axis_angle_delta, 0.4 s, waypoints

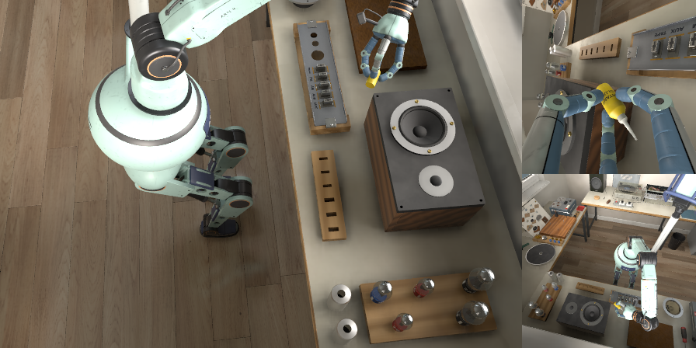R 491 -52 157, -42 -68 -60, 34 50 -80, 22, tips 0 -17 145, 18 9 146, -18 9 145. Base. Camera 135 -799 1202, 3 43 -90, 99 -11 -2

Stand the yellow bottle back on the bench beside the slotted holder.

position: -2.3 -6.9 8.0; rotation: 0.46 -0.76 -0.46 15.3; gripper: 0.7; thumb: 0.0 0.0 0.0; index: -0.5 -0.1 -0.2; middle: 0.4 -0.1 -0.2
base: 0.0 0.0 0.0
